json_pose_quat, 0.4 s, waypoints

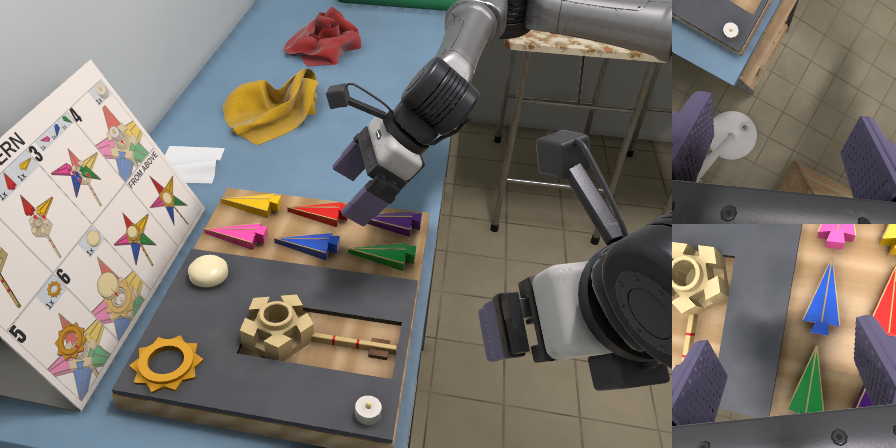R 572 -100 171, 61 13 -78, 21 -98 0, 94. L 391 291 348, 14 -55 -82, -97 -25 0, 94. Base. Camera 523 635 713, 7 -77 -63, -100 -10 0
{"right": {"position": [0.572, -0.100, 0.171], "rotation": [0.036, -0.939, -0.098, -0.328], "gripper": 0.094}, "left": {"position": [0.391, 0.291, 0.348], "rotation": [0.185, 0.753, -0.586, 0.236], "gripper": 0.094}, "base": [0.000, 0.000, 0.000]}

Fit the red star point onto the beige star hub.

{"right": {"position": [0.571, -0.100, 0.171], "rotation": [0.035, -0.939, -0.098, -0.327]}, "left": {"position": [0.391, 0.290, 0.349]}, "base": [0.068, -0.007, 0.069]}
